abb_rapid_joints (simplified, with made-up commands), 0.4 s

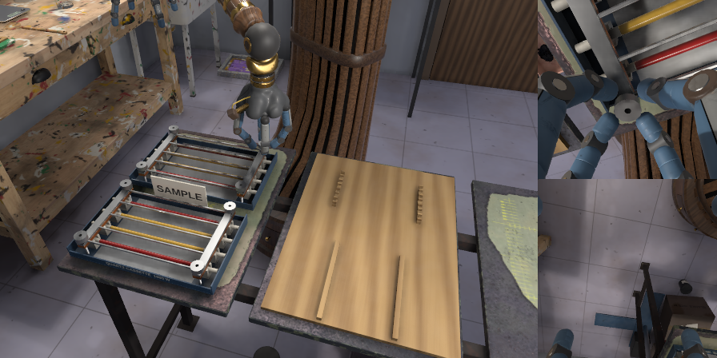R joints 84 65 -101 133 64 -100 -41, 462 -353 236, 0 0 -100, 0 100 0, 195, tips 0 -110 179, 109 0 179, 0 109 179, -109 0 179. L joints -49 75 126 119 -57 -69 65, 481 304 69, 0 -1 -100, 83 -56 0, 34, tips 0 27 179, 27 0 179, 0 -27 178, -27 0 178. Torso joints 490. Camera 1049 1027 730, -48 -59 -65, -77 63 -1
T_ROB_R: MoveAbsJ [84.2,64.6,-100.7,133.0,64.2,-99.8,-41.0], v10, fine, tool0;
T_ROB_R: g_MoveTo 195.4;
T_ROB_R: Set_thumb [0.0,-109.6,178.9];
T_ROB_R: Set_index [109.4,0.0,179.0];
T_ROB_R: Set_middle [0.0,109.4,179.0];
T_ROB_R: Set_ring [-109.4,0.0,179.0];
T_ROB_L: MoveAbsJ [-48.9,74.8,125.9,118.6,-57.0,-68.7,64.8], v10, fine, tool0;
T_ROB_L: g_MoveTo 34.3;
T_ROB_L: Set_thumb [0.0,27.2,178.6];
T_ROB_L: Set_index [26.7,0.3,178.6];
T_ROB_L: Set_middle [-0.2,-26.7,178.2];
T_ROB_L: Set_ring [-26.7,0.3,178.4];
Set_torso [489.5];

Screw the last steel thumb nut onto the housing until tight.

T_ROB_L: MoveAbsJ [-41.5,83.8,132.4,118.6,-60.3,-57.9,108.0], v100, fine, tool0;
T_ROB_L: g_MoveTo 34.4;
T_ROB_L: Set_thumb [0.0,27.3,178.6];
T_ROB_L: Set_index [26.1,0.3,178.5];
T_ROB_L: Set_middle [-0.3,-26.8,178.4];
T_ROB_L: Set_ring [-26.7,0.3,178.2];
